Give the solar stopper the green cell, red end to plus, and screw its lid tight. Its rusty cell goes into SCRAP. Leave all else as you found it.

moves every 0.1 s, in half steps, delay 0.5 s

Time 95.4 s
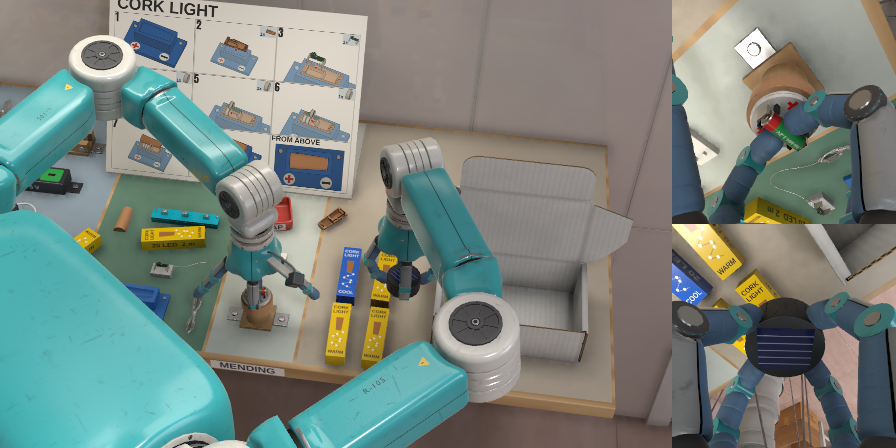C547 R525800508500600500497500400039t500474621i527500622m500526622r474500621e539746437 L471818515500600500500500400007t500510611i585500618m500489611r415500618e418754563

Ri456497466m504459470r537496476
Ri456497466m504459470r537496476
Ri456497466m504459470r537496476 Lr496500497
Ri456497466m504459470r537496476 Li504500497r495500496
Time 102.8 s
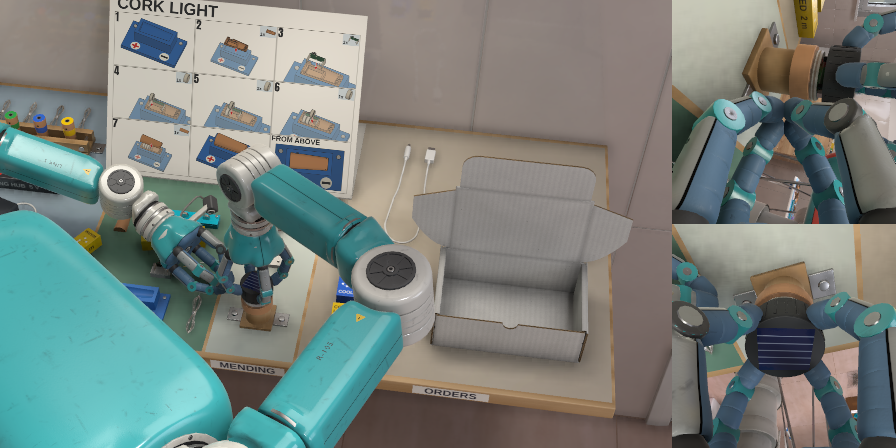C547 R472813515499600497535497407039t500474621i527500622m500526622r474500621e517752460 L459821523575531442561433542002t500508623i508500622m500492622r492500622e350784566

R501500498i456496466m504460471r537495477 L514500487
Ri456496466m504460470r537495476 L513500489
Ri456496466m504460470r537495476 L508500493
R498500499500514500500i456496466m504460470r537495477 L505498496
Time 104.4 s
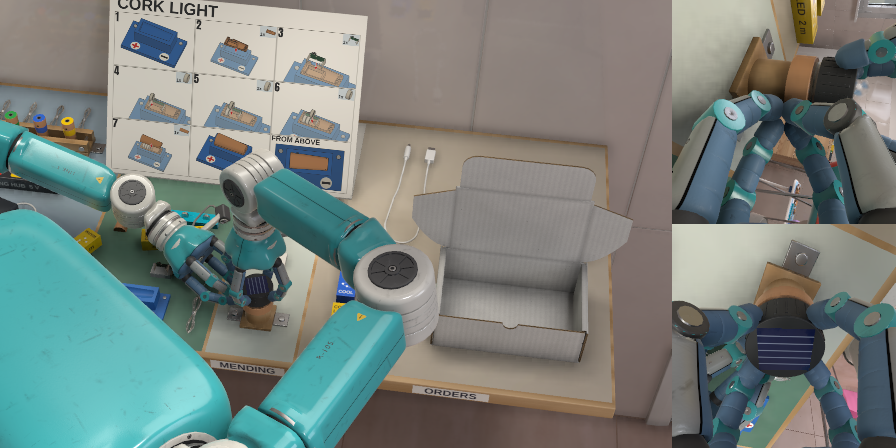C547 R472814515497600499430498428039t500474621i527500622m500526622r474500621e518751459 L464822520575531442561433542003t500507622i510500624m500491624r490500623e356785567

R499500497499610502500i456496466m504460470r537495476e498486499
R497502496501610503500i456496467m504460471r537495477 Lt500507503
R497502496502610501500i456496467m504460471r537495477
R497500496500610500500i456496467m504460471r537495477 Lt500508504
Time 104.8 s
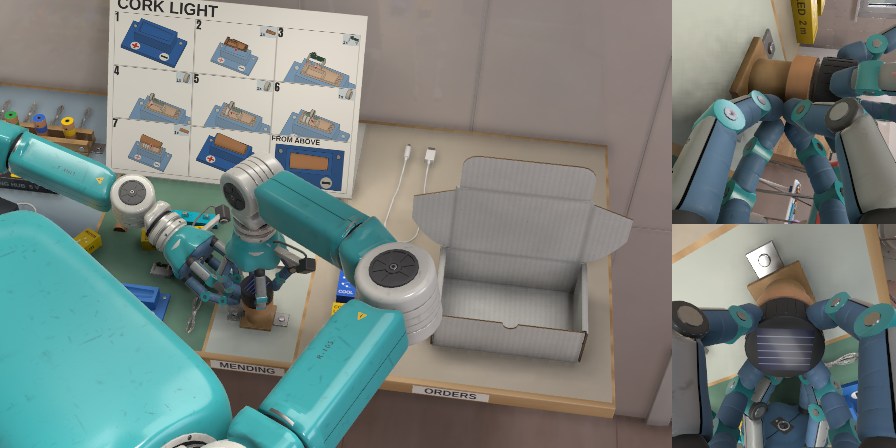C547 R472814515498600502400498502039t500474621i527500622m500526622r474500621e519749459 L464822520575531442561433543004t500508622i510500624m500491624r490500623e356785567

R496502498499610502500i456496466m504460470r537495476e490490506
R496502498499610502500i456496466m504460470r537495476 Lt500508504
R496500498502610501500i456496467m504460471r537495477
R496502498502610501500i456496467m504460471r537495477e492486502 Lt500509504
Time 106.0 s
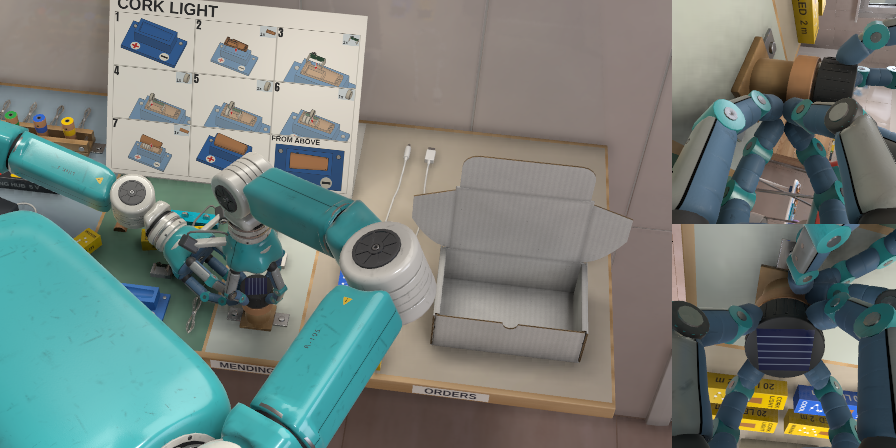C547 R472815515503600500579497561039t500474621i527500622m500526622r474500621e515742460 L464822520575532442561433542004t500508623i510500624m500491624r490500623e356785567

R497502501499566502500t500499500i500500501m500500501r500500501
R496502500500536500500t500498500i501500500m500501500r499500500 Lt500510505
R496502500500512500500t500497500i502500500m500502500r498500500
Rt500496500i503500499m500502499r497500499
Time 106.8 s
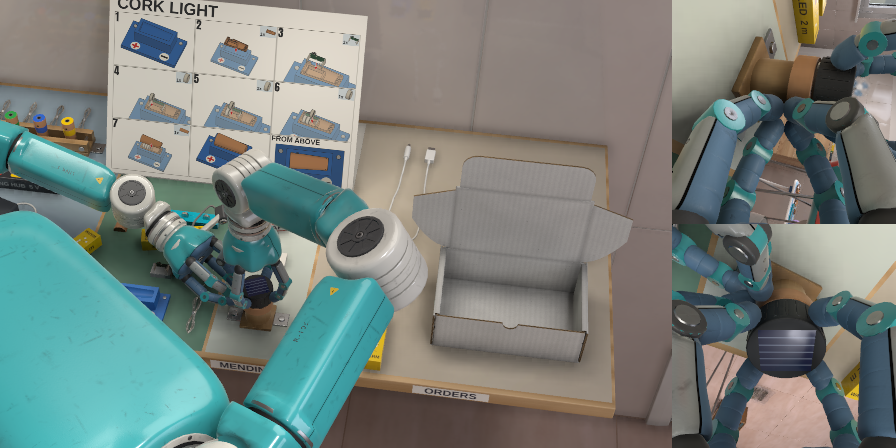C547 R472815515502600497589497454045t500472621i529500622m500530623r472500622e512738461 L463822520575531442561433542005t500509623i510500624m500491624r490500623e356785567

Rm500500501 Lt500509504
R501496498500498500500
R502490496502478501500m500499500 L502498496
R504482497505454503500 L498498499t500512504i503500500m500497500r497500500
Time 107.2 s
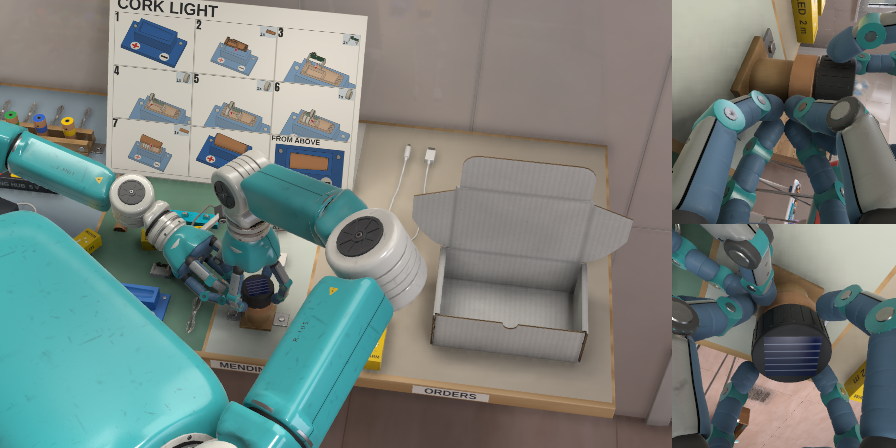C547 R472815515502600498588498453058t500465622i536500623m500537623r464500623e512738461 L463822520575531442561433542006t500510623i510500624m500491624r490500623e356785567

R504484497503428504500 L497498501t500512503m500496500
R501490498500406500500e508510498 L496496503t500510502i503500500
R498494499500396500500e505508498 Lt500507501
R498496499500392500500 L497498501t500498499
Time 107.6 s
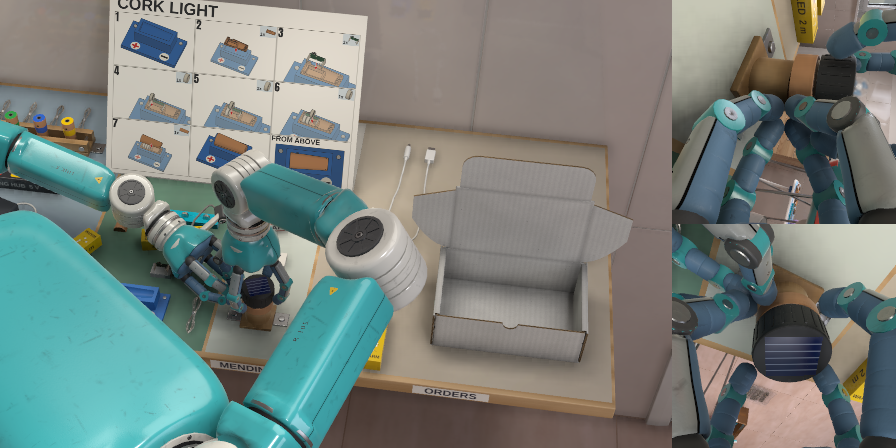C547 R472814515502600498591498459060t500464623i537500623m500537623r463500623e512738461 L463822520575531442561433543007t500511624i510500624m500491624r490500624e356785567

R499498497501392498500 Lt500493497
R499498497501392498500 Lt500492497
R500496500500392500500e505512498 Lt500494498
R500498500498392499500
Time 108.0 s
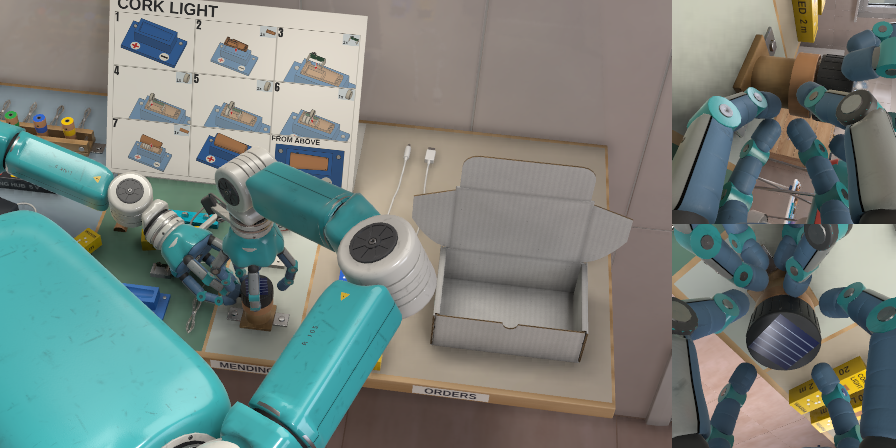C547 R472812515500600500597500523060t500464623i537500623m500537623r463500623e515740460 L463822521575531442561433542021t500522627i512500624m500487623r487500624e355785567

R498498499499392497500
R498498499501392498500
R498498499500394500500e504506497
R500498500500394500500
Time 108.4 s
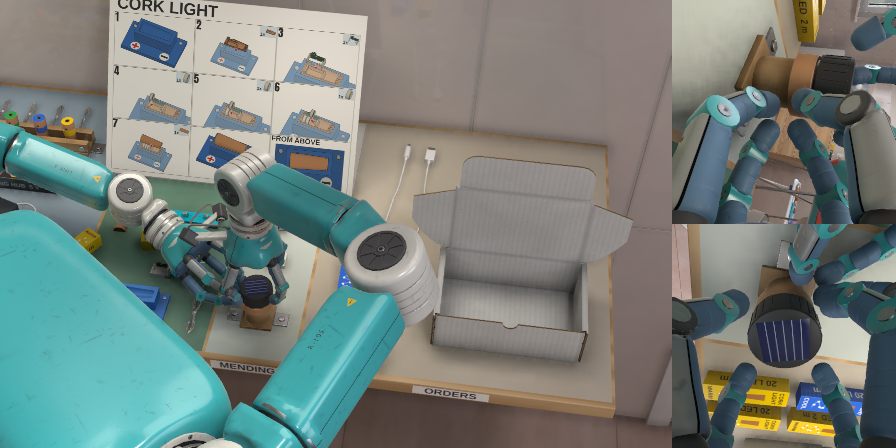C547 R472812515500600500551500586060t500464623i537500623m500537623r463500623e516743460 L462822521575531442561433542014t500514624i513500624m500487624r487500624e355785567

R500498500500392500500
R499498497501392498500
R499498497501392498500
R498496499499392497500e500504500
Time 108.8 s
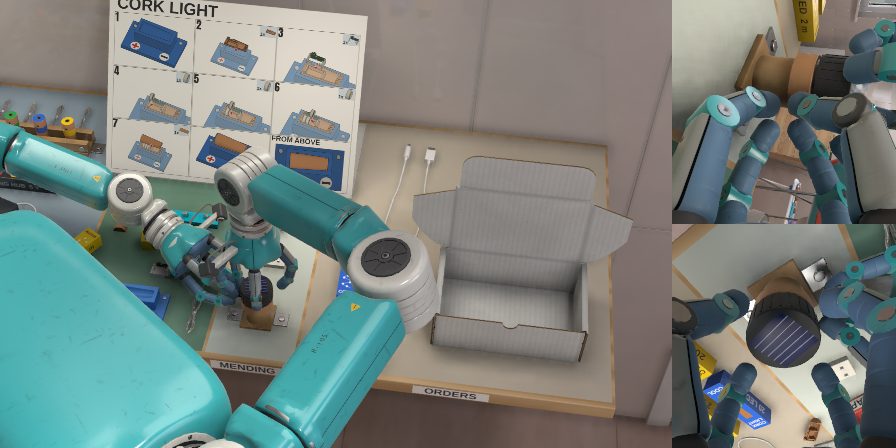C547 R472812515500600500473500596060t500464623i537500623m500537623r463500623e517746460 L462822521575531442561433542013t500513623i513500624m500487624r487500624e355785567

R498496499498392499500
R498498499500392500500
R498498499500392500500e499506502
R498498499501392498500
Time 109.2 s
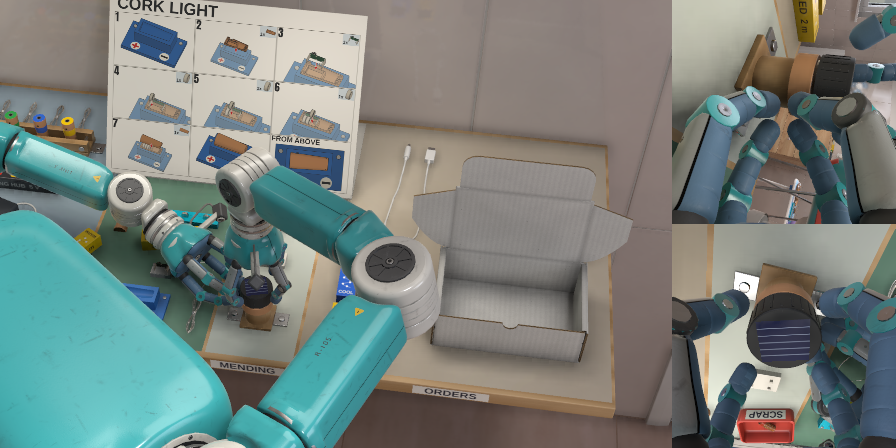C547 R472812515500600500412500547060t500464623i537500623m500537623r463500623e518748459 L462822521575531442561433542013t500513623i513500624m500487624r487500624e355785567

R498498499501392498500
R499502497500396500500t500503500i497500500m500496500r503500500 Lt500496500i496500500m500504500r503500500
R500504500500412500500t500512500i488500500m500488500r512500500e499506502 Lt500494497i490500495m500510495r510500495
R498506499501434498500t500512500i488500500m500488500 Lt500497500i497500500m500503500r503500500
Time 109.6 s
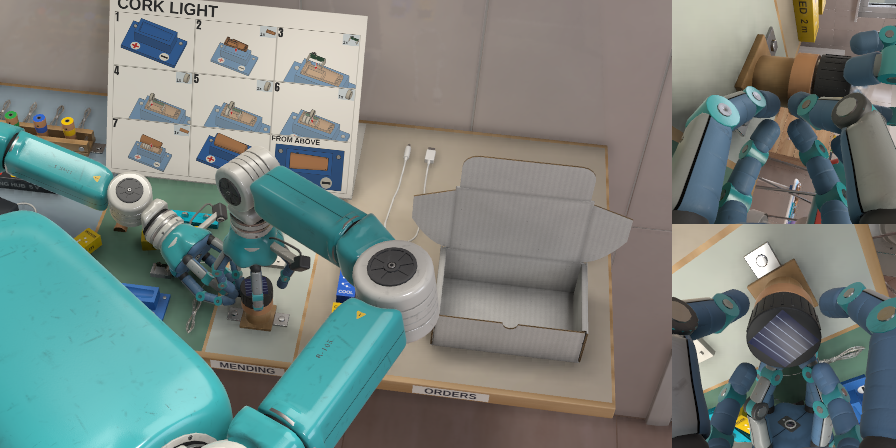C547 R472812515500600500405500469060t500464623i537500623m500537623r463500623e518750460 L462822521575531442561433542013t500513623i513500624m500487624r487500624e355785567

R498502499501462498500t500503499i495500499m500495499r504500499 Lt500494497i491500495m500509495r510500495
Rt500513494i481500492m500480491r519500492 Lt500500501i501500501m500499501r499500501
Rt500526486i464500479m500464478r536500479
Rt500534479i456500467m500456467r544500467 Li502500501
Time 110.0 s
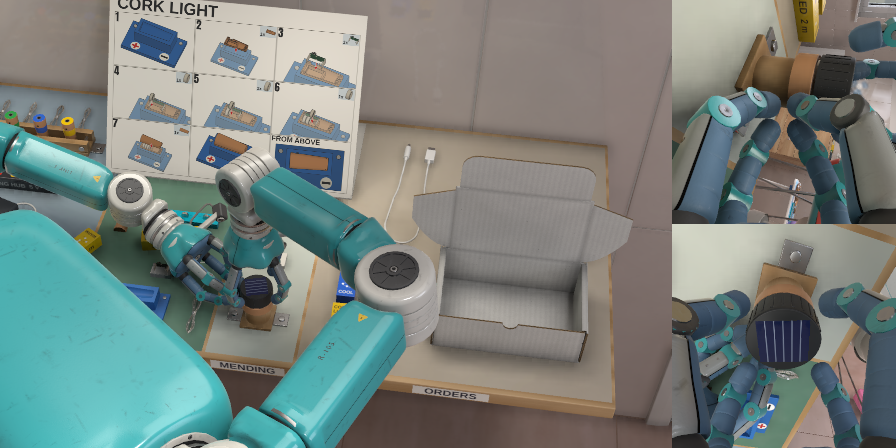C547 R472813515500600500451500413052t500468623i534500623m500533623r467500623e518751460 L462822521575531442561433542006t500510623i509500623m500490623r490500623e355785567

Ri457500468r543500468
Rm500457469r542500469
hold
R499500497500502500500 L505496496
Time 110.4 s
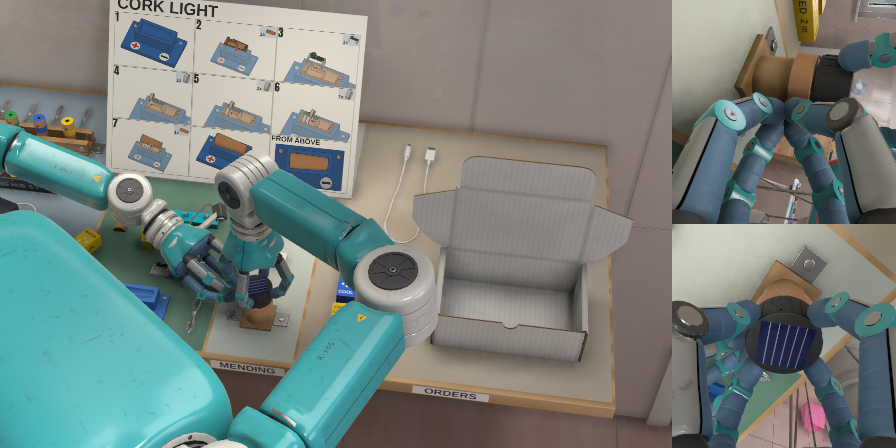C547 R472814515500600500467500406041t500473622i527500622m500527622r473500622e518752460 L462822521575531442561433542005t500509623i509500623m500491623r491500623e355785567

R498502499500506500500 L508496493
R498502499500516500500 L508498490
R498500499500532500500 L506498494
R498500499499552502500 L504498493
R498500499501570503500 Lt500502501
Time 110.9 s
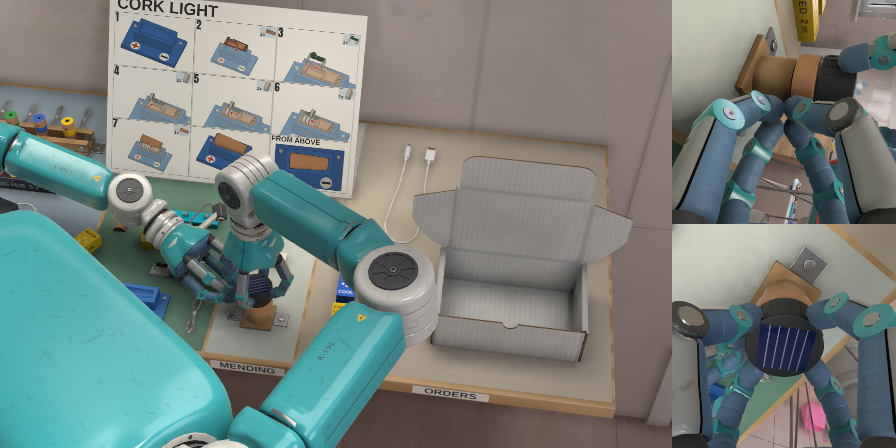C547 R472814515500600500466500406039t500474622i527500622m500527622r473500622e518752460 L462822521575531442561433542005t500509623i509500623m500491623r491500623e355785567

R498500499502588501500e501492498 Lt500503501
R498500499500600500500
R498500499499606502500 Lt500503502
R498500499502606501500 Lt500503502
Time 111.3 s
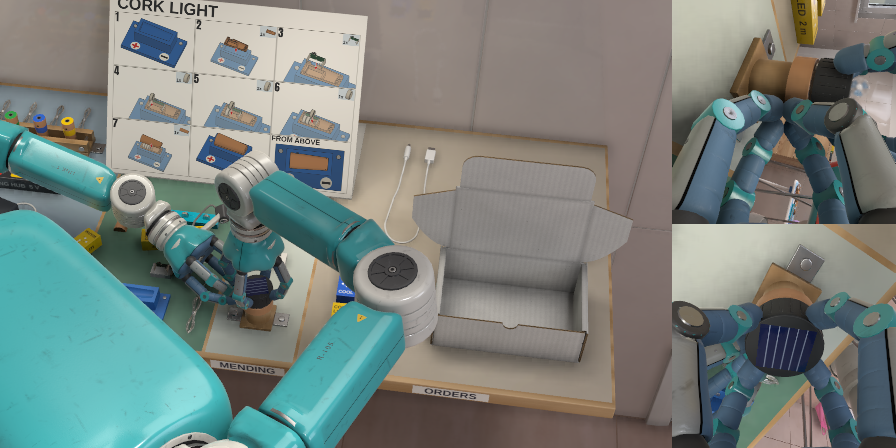C547 R472814515501600500450500413039t500474622i527500622m500527622r474500622e518752460 L464822520575531442561433542003t500507622i509500623m500491623r491500623e356785567

R498500499502606501500e501494498
R498500499502606501500 Lt500504502
R498500499501608503500e496490503 Lt500504503
R498500499501608503500 Lt500505503
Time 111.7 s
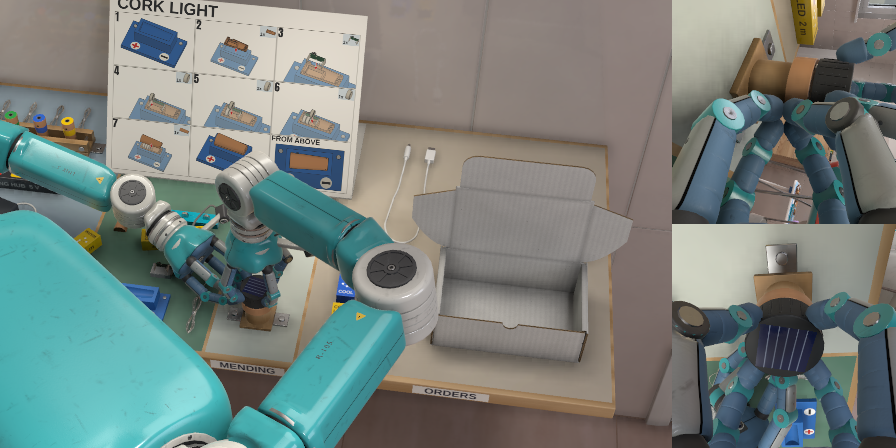C547 R472815515501600500407500463039t500474622i527500622m500527622r473500622e518751460 L464822520575531442561433543004t500508622i509500623m500491623r491500623e356785567

R498500499500606500500 L504498493
R498500499500606500500 L508500490
R498500499502608501500e496490503 L508500489t500506503
R498500499502608501500 L511500488
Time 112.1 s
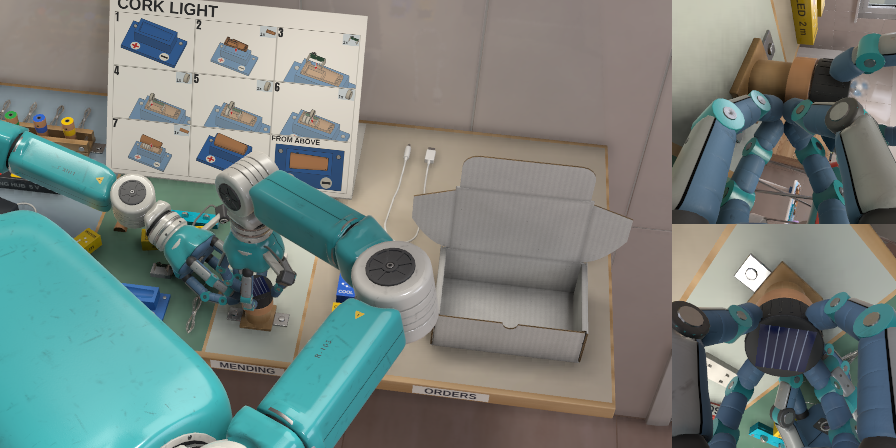C547 R472815515501600500408501540039t500474622i527500622m500527622r473500622e518749460 L464822520575531442561433543004t500508622i509500623m500491623r491500623e356785567

R498500499502606501500 L511500488
R498500499502606501500 Lt500507504
R498500499502606501500e495488502 Lt500508504
R498500499501606503500
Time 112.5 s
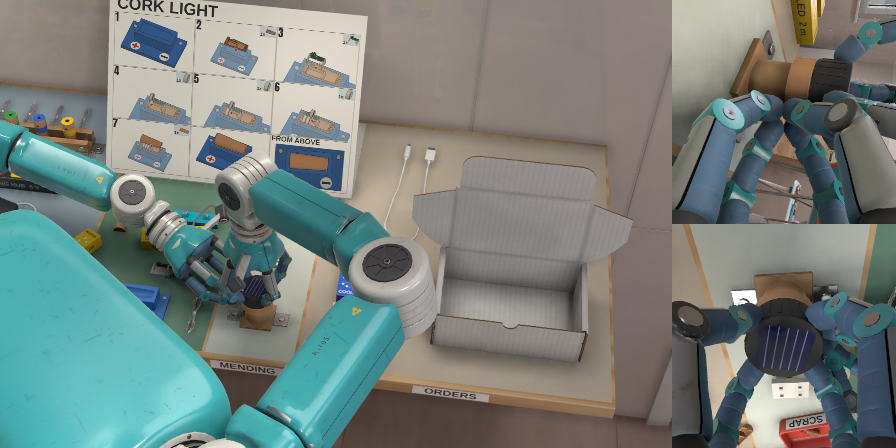C547 R472815515501600500464501593039t500474622i526500622m500527622r473500622e517748460 L464822520576531442560433543003t500507622i510500623m500491623r491500623e356785567

R498500499501600503500 Lt500509504
R498500499502590501500
R498498499500578500500e496488500 Lt500510505r499500501
R498498499500570500500 L510500485r499500501
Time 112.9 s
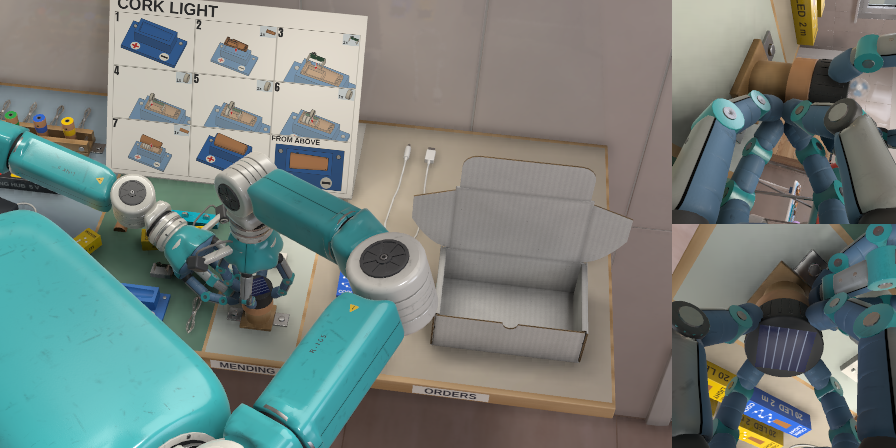C547 R472815515501600500541500591039t500474622i526500622m500527622r473500622e517746460 L464822520576531442560433543003t500507622i510500623m500491623r491500623e356785567

R498500499502564501500
R499500497502560501500 Lt500509504
R498500499502554501500
R498500499500548500500e496490500 Lr498500501
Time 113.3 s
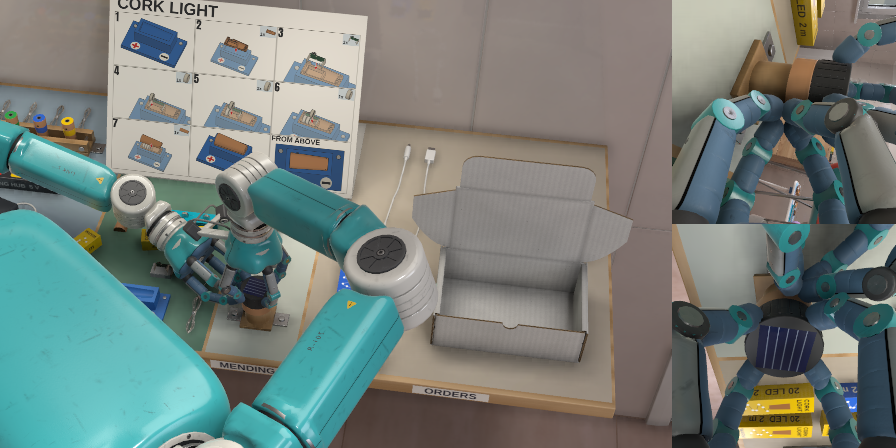C547 R472815515501600500590500543039t500474621i526500622m500527622r473500622e516744460 L464822520576531443560433543004t500508622i510500623m500491623r491500623e356785567

R498500499500542500500 Lt500504502
R498500499500532500500 Lt500502501
R498500499502518501500 Lt500499500r496500502
R498500499502508501500 Lt500497499
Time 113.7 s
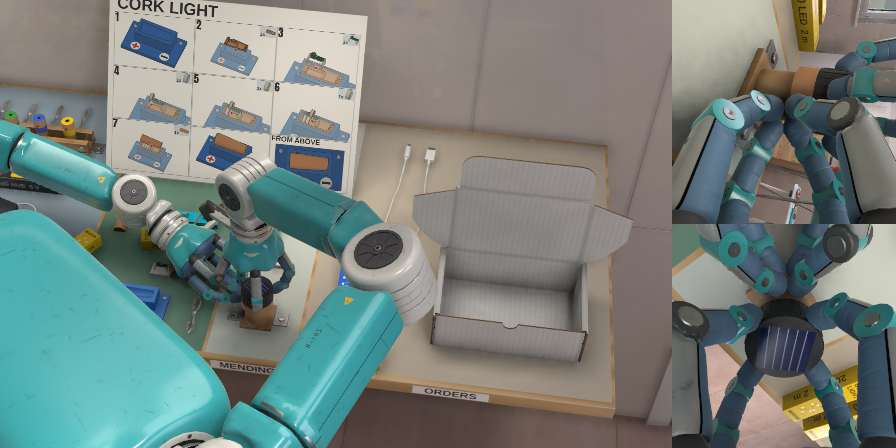C547 R472815515500600500600500499039t500474621i526500622m500527622r473500622e516743460 L465823521576532444560433543008t500512624i510500623m500491623r492500623e357785567

Lt500495499
Lt500494498r495500503
Rt500526486i464499478m500463477r537499477 L500494475t500492497r494500503
Rt500511496i484500494m500484494r516500494 L497494476t500491496
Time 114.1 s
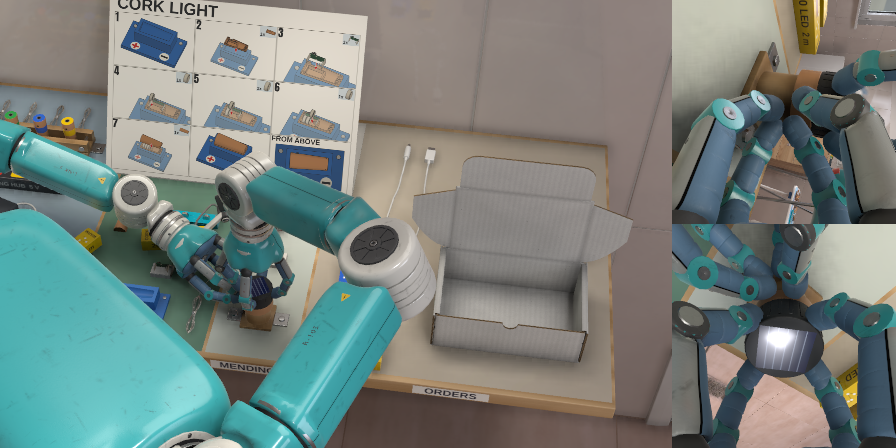C547 R472815515500600500596500472039t500474621i526500621m500527622r473500622e515741460 L465823522577532444560433544013t500517626i510500623m500490623r493500622e357785567

R498498499t500499500i500500501m500500501r500500501 L493492480t500490496r493500503
Rt500498500i501500500m500501500r499500500 L487492486t500490496r493500503
Rt500497500i502500500m500502500r498500500 L481490494t500490496
Rt500497500i503500500m500503500r497500500 L476486514t500496498r498500501
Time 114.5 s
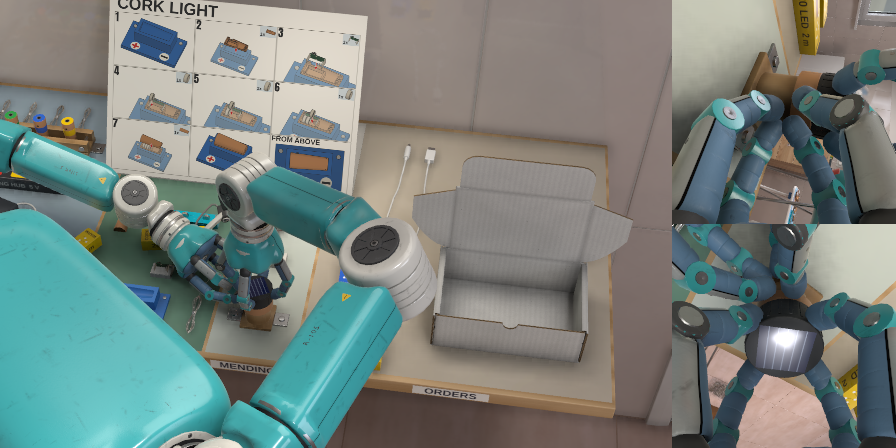C547 R472815515500600500596500470039t500474621i526500622m500527622r473500622e515741460 L465823522577532444560433544013t500517626i510500623m500490623r493500622e357785567

R498498499t500488500i512500500m500512500r487500500 L471482528t500505500i503500500m500497500r499500499
R498492499t500481501i521500500m500519500r481500500 L468470530t500514501i511500500m500489500r492500498
R499484497i517500501r484500501 L467460532t500516501i513500500m500486500r490500498
R501472498m500510500 L464450533i511500500m500489500
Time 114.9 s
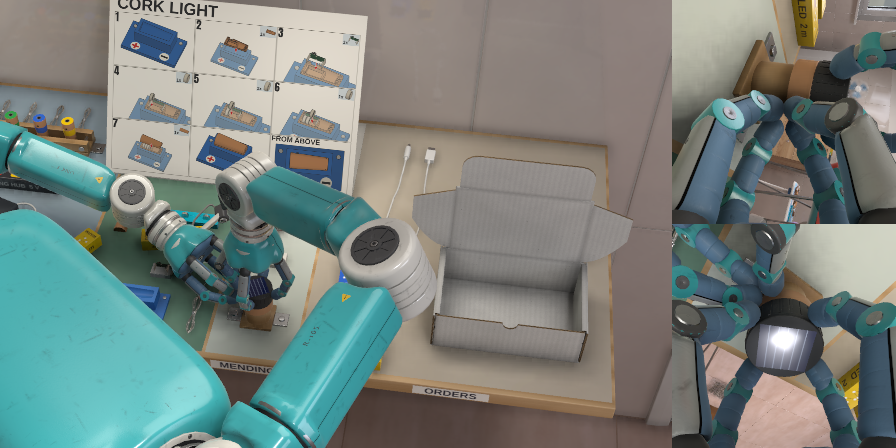C547 R472815515500600500595500470045t500471622i529500622m500530622r471500622e515741460 L463822520575531442561433543003t500507622i510500623m500490623r487500625e355785567

R503460499 L462440532498500499500
R511446497r498500500 L461438529
R522438494 L466444525e468450492
R533436493 L474456518
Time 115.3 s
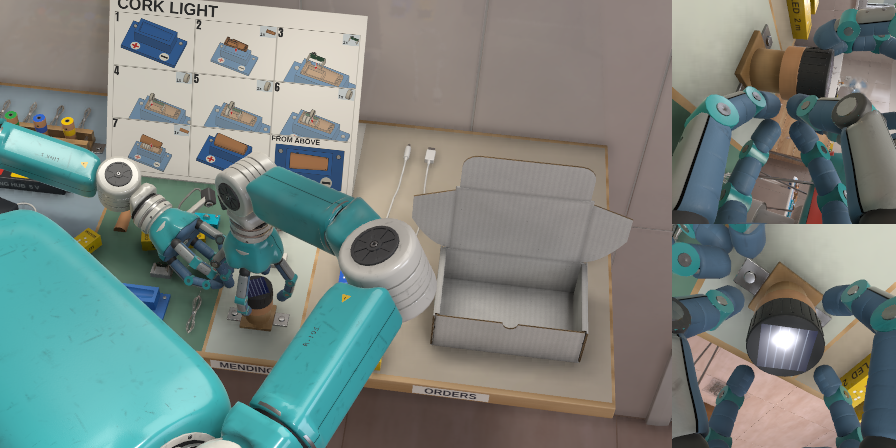C547 R472814515500600500596500470077t500454623i546500623m500545623r455500623e515741460 L456816527575532442561433542022t500518623i517500623m500483623r482500623e347780565

R540438494 L484470512
R532450495 L491486504
R521466495 L497494501
R509482496
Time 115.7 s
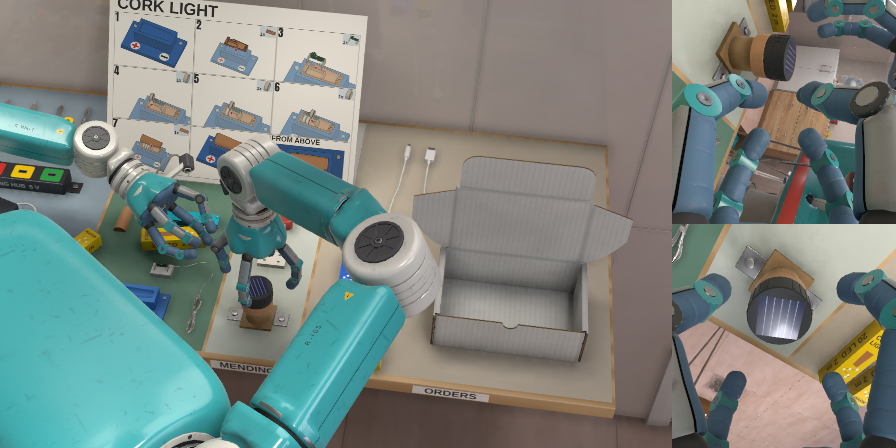C547 R475803514500600500595500470084t500451623i549500623m500549623r451500623e517735457 L448804533575531442561433543033t500523623i523500623m500477623r477500623e338770563

hold
hold
hold
hold
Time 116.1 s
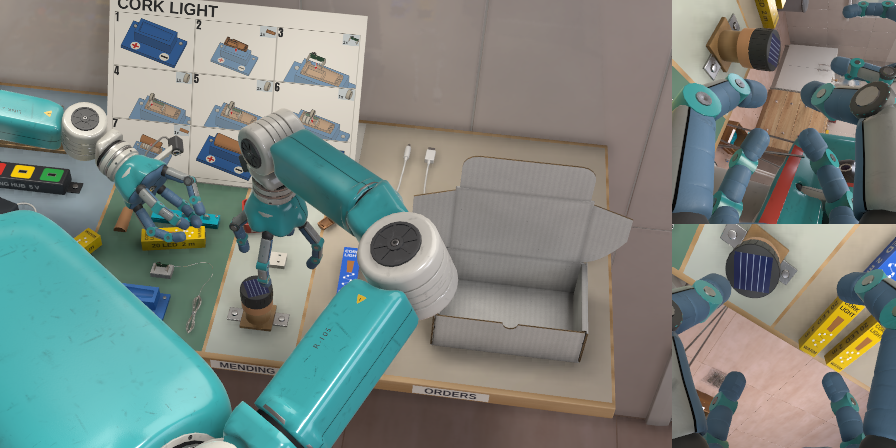C547 R482793514500600500596500470084t500451623i549500623m500549623r451500623e520731453 L446800535575531442561433543033t500523623i523500623m500477623r477500623e336766562

hold
hold
hold
hold
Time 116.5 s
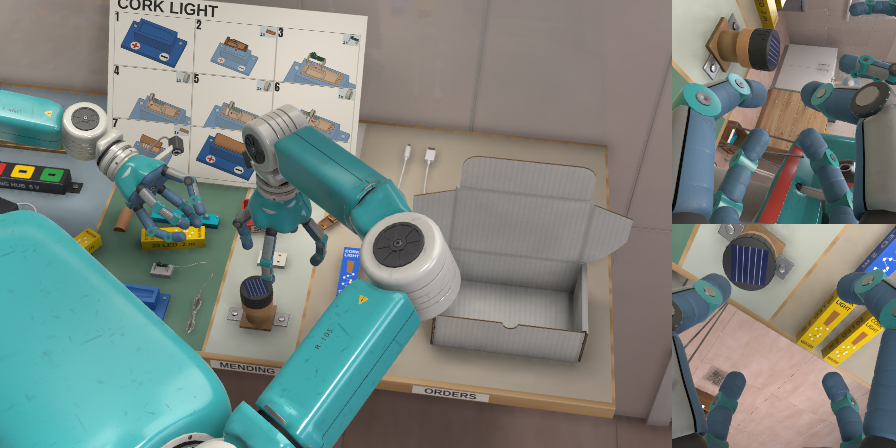C547 R482793513500600500595500470084t500451623i549500623m500549623r451500623e520731453 L446800535575531442561433543033t500523623i523500623m500477623r477500623e336766562

hold
hold
hold
hold
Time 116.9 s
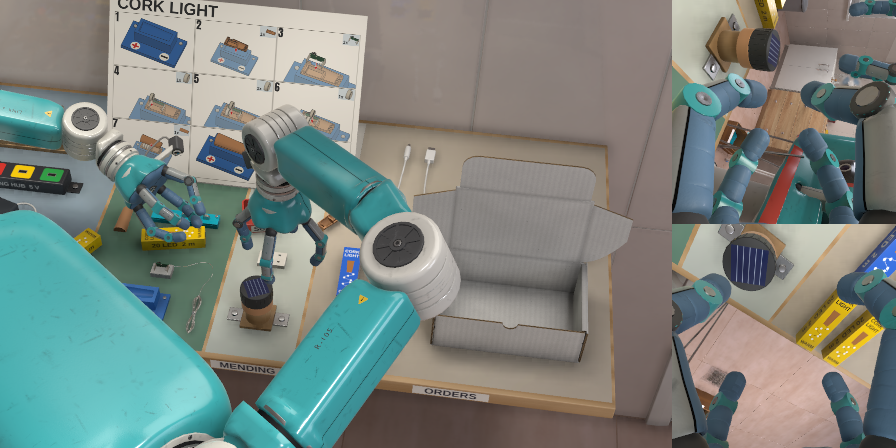C547 R482793513500600500595500470084t500451623i549500623m500549623r451500623e520731453 L446800535575531442561433543033t500523623i523500623m500477623r477500623e336766562

done
